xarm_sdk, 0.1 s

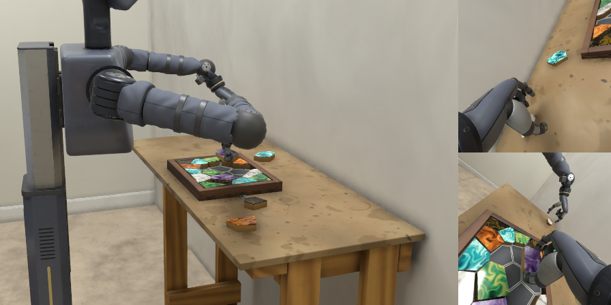R 431 79 78, 7 20 -98, 9 97 21, 34, tips 15 14 124, 15 80 125, 7 45 64, -10 41 58, -21 41 53. L 542 434 81, 2 -3 -100, -82 57 -3, 43, tips 15 -7 124, 15 -86 126, 6 -43 74, -10 -40 66, -21 -39 59. Base. Camera -54 -1759 623, 25 93 -28, 97 -26 1
right.set_servo_cartesian([430.7, 79.2, 77.9, 168.1, 2.8, 174.0])
right.set_gripper_position(299)
right.move_thumb(15.4, 13.7, 124.2)
right.move_index(15.2, 80.1, 125.2)
right.move_middle(6.6, 44.9, 64.4)
right.move_ring(-9.6, 41.4, 58.0)
right.move_little(-21.2, 41.0, 52.6)
left.set_servo_cartesian([542.4, 433.8, 80.7, -178.3, -0.9, -125.0])
left.set_gripper_position(382)
left.move_thumb(15.3, -6.7, 124.2)
left.move_index(14.8, -86.4, 125.7)
left.move_middle(6.3, -43.4, 73.9)
left.move_ring(-9.7, -40.2, 65.7)
left.move_little(-21.3, -39.3, 59.4)
base.move(0.0, 0.0, 0.0)

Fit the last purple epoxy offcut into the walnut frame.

right.set_servo_cartesian([422.5, 108.3, 68.9, 166.8, 2.8, 183.7])
right.set_gripper_position(165)
right.move_thumb(15.0, 20.7, 124.0)
right.move_index(15.6, 73.7, 124.7)
right.move_middle(6.6, 45.0, 64.4)
right.move_ring(-9.7, 41.5, 57.8)
right.move_little(-20.9, 41.0, 52.5)
left.set_servo_cartesian([571.7, 475.3, 63.2, -179.5, 0.0, -105.1])
left.set_gripper_position(386)
left.move_thumb(15.3, -6.3, 124.3)
left.move_index(14.8, -86.3, 125.7)
left.move_middle(6.3, -43.7, 73.4)
left.move_ring(-9.8, -40.3, 65.4)
left.move_little(-21.2, -39.4, 60.0)
base.move(-0.1, 0.0, 0.0)
